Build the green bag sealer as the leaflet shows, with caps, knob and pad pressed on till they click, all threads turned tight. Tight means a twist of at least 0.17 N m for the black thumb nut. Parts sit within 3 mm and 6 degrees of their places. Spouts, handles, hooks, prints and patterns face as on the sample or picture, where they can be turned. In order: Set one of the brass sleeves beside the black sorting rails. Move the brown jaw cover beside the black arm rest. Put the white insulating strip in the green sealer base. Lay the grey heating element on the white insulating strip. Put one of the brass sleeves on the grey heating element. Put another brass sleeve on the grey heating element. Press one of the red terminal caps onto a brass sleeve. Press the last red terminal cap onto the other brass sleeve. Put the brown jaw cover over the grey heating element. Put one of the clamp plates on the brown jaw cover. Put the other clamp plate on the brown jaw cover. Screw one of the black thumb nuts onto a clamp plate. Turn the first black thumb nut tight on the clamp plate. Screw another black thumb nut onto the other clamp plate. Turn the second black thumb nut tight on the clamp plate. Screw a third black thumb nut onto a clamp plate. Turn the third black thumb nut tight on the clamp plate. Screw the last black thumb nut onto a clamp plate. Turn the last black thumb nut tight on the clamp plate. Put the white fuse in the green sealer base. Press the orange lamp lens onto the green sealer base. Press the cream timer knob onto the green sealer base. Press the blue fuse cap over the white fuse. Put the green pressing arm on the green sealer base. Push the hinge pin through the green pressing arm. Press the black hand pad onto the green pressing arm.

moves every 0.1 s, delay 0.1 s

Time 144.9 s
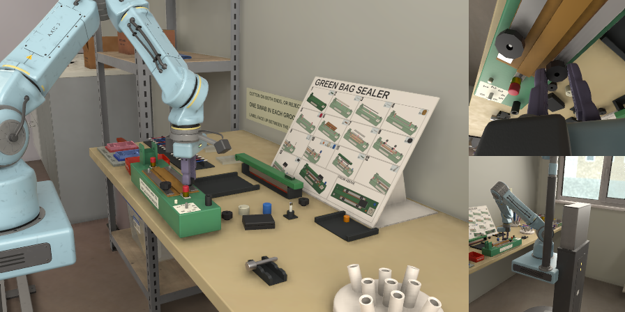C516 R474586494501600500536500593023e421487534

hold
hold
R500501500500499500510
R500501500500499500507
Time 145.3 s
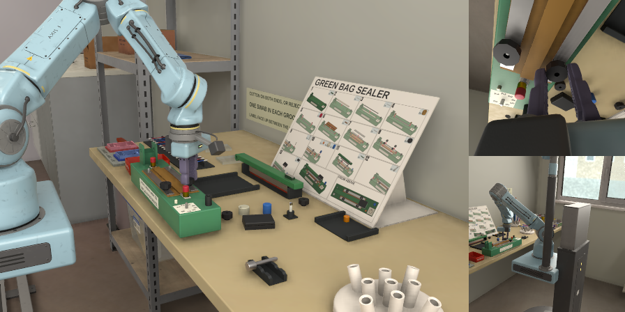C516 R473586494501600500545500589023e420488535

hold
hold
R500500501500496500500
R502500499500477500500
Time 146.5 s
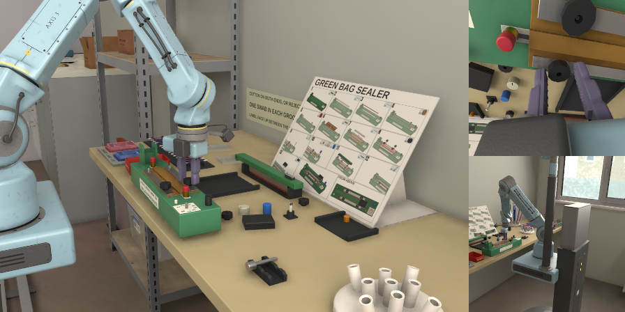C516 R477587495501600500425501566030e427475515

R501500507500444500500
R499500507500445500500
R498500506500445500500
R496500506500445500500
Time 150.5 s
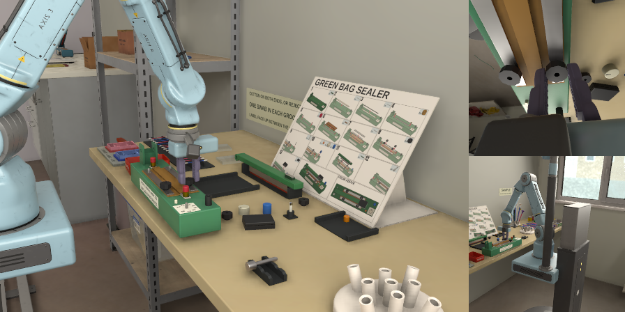C516 R472587495500600500591500542023e437466471

R500501506500554500500
R501501506500554500500
R502501506500555501500
R503501506500554501500e495502523
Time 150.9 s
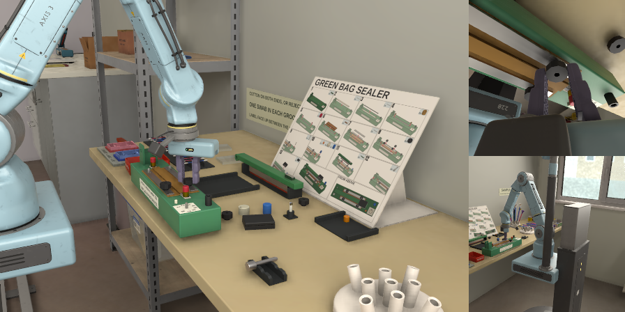C516 R472587497501600500592499461023e434465480

R504501505500554500500
R505501504500555500500
R506501503500555500500
R506501502500554500500
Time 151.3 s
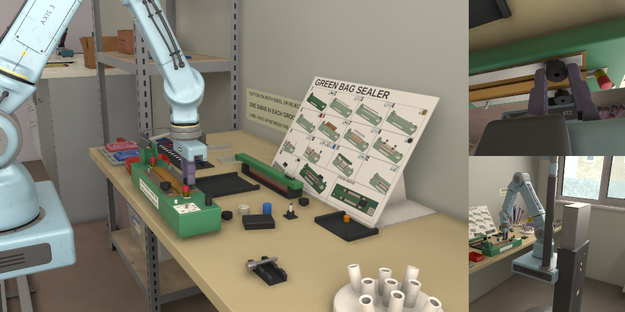C516 R473587499501600499543499410023e432466489

R506501501500554500500
R506501499500554500500
R506501498500555500500
R505501497500555500500
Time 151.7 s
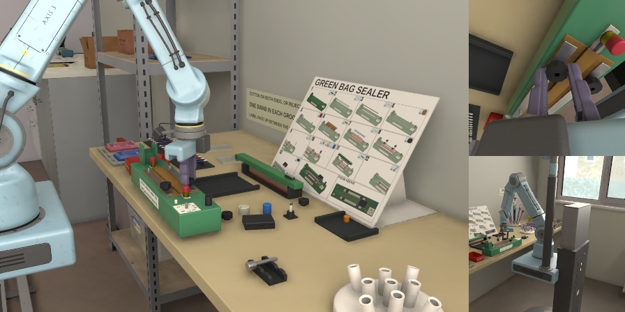C516 R476587499501600499452500412023e430468497

R504501496500555500500
R503501496500554500500
R502501495500554500500
R501501495500555500500
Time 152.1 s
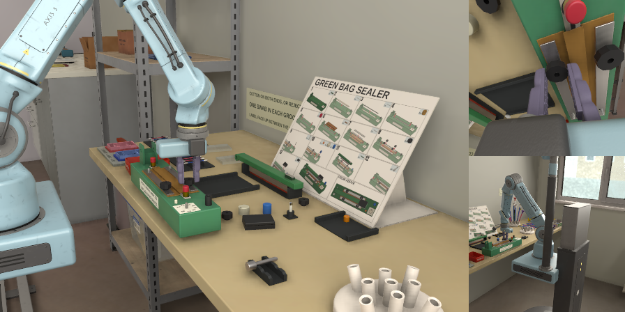C516 R477587497501600499403500476023e429470505

R500501495500555500500
R498501495500554500500
R497501496500554500500
R496501496500554500500
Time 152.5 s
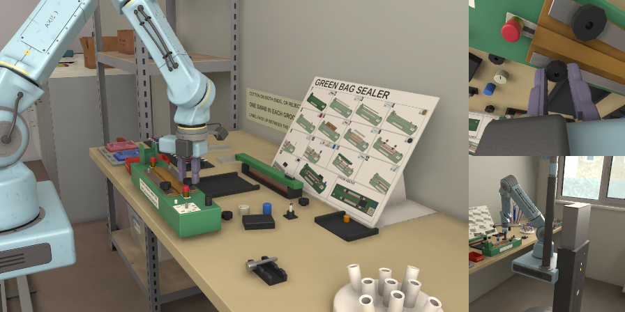C516 R477587495500600499412501548023e426475515

R496501497500555500500
R495501498500555500500
R495501499500550500500
R497501500500531500500
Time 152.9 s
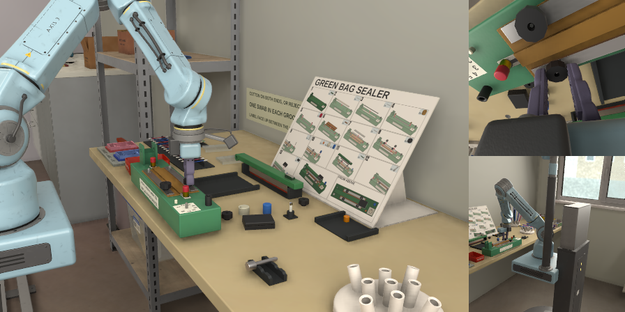C516 R475587494500600500487500599023e423481526

hold
hold
hold
R500501500500500500510
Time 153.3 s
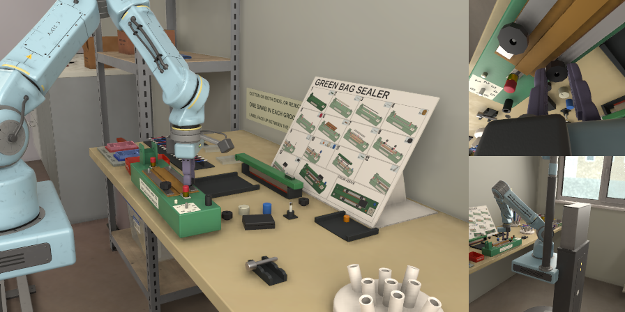C516 R474587494500600500515500599023e422484530

R500501500500500500507
hold
hold
R502500500500487500500
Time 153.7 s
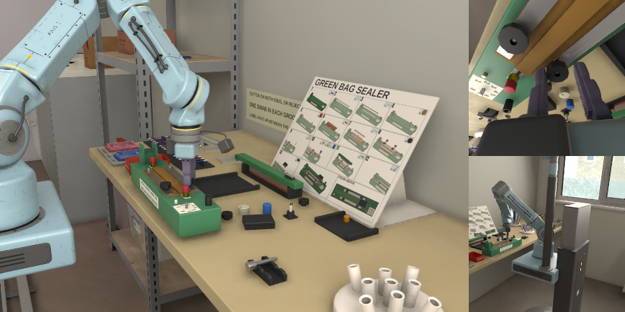C516 R474587494500600500515500599030e422484530

R504500499500463500500
R506500500500447500500
R507500502500443500500
R506500504500442500500
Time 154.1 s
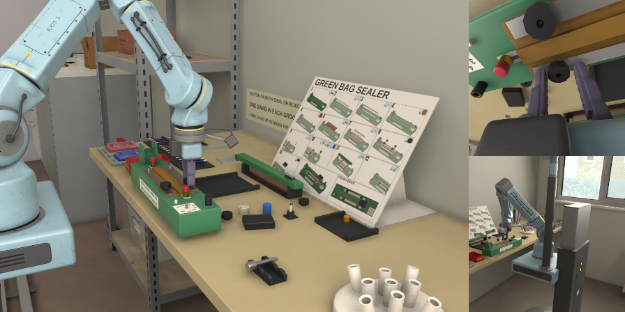C516 R476587494500600499457501590030e424480524

R505499505501442500500
R504499506501442500500
R502500507500442500500
R500500507500442500500
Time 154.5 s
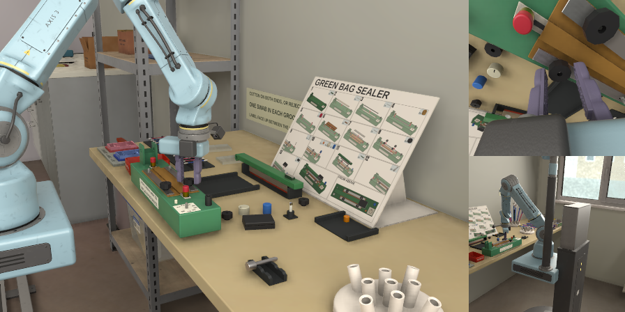C516 R478587496501600500406501534030e428473512

R499500507500443500500
R498500506500443500500
R496500506500442500500
R494500505500442500500
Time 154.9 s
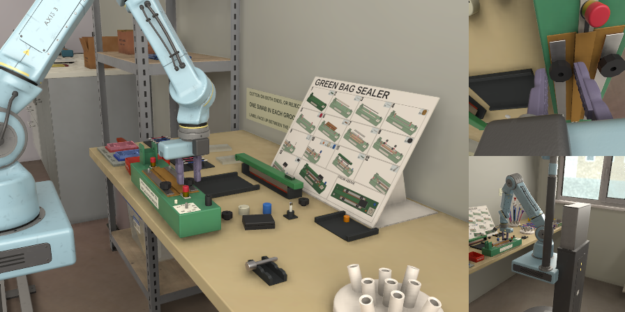C516 R478587499501600500421500439030e430470503

R493500504500443500500
R493500502500443500500
R493500500500443500500
R493500499500442500500
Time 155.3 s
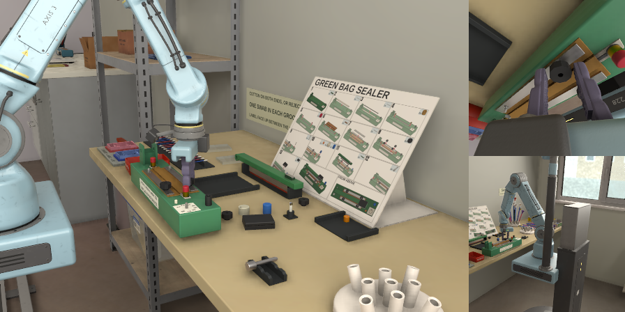C516 R475587500501600500497500400030e431467494

R493500498500443500500
R494500496500443500500
R495500494500443500500
R496500494500443500500
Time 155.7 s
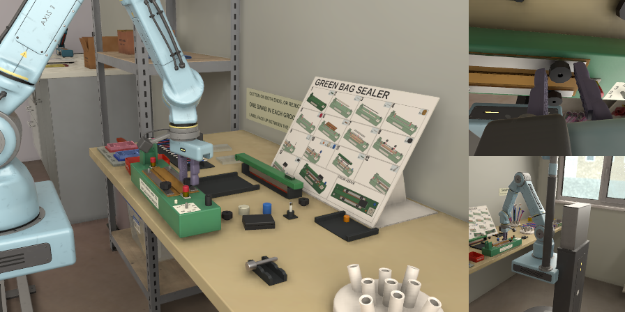C516 R472587499500600500576500435030e433466485

R498500493500443500500
R500500493500442500500
R501500493500443500500
R502500493500443500500
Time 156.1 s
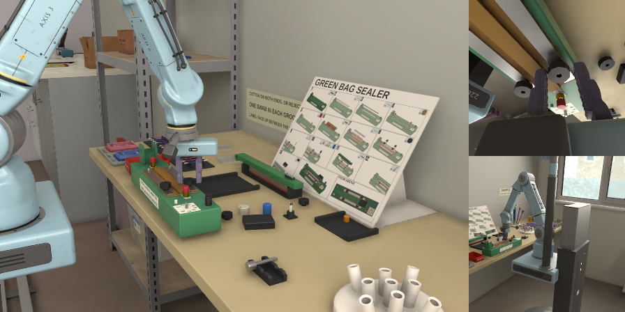C516 R471587496500600499598500517030e435466476

R504500493500443500500
R505500495500442500500
R506500496500442500500
R506500498500451500500
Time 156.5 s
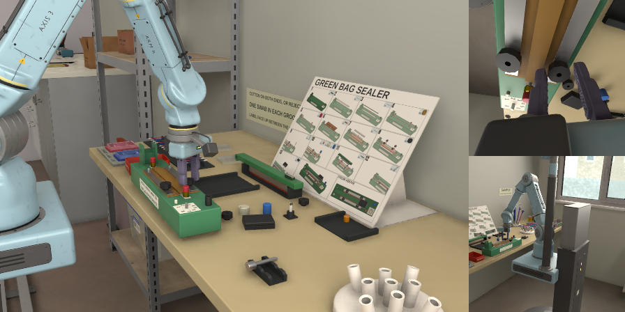C516 R473587493501600499549501587030e439467467

R505500501501466500500
R502500502500481501470
hold
R500500500500499500500
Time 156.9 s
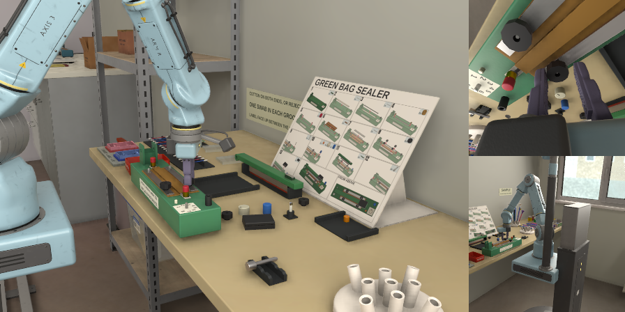C516 R474587493500600499506501600027e442469461

hold
hold
R500500500
R499501500500513500500
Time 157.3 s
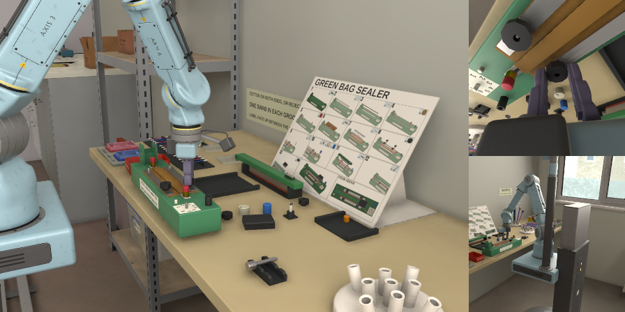C516 R474587494500600499506501600023e442469461

R497501501500536500500
R495501502500552500500
R495501503500557500500
R496501504500557500500
